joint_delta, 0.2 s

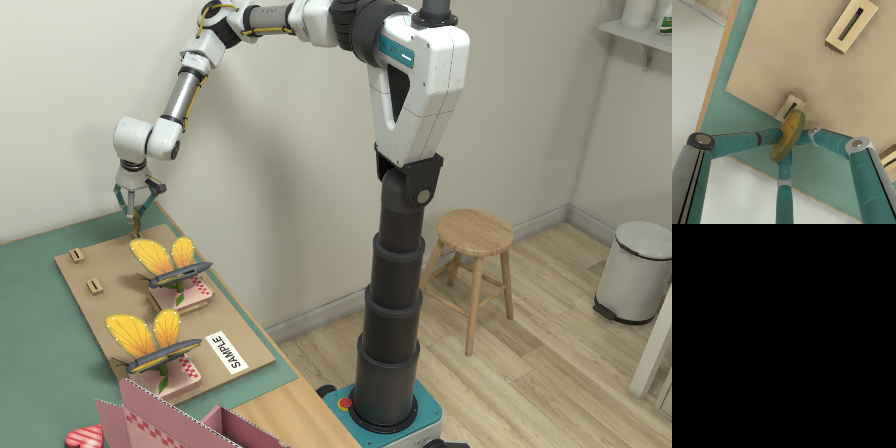R joints 71 64 -108 101 56 -71 47, 498 -491 79, 3 -34 -94, 100 9 0, 0, tips 0 -7 199, 3 4 199, -5 4 199. Torso joints 528. Base. Camera 762 997 1027, -42 -72 -55, -87 49 4

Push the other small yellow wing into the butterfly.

R509509506514507485495521t500520492i480484489m520485489
